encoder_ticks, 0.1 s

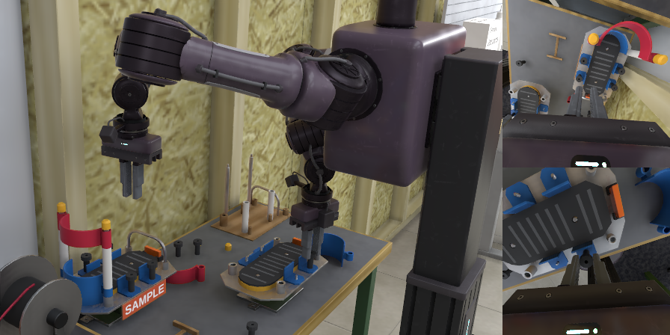R joints 80 4 -119 125 -70 -25 45, 203 -7 106, 0 0 -100, -28 -96 0, 22. L joints 119 56 -121 109 -79 12 -121, 468 295 278, 0 0 -100, 99 17 0, 13. Torso joints 782. Base. Camera -336 1147 760, 49 -80 -34, -84 -54 5
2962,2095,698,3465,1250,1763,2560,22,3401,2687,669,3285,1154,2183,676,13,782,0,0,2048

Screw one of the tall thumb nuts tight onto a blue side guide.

2954,2093,701,3466,1241,1753,2613,0,3401,2688,669,3286,1153,2183,676,13,782,0,0,2048
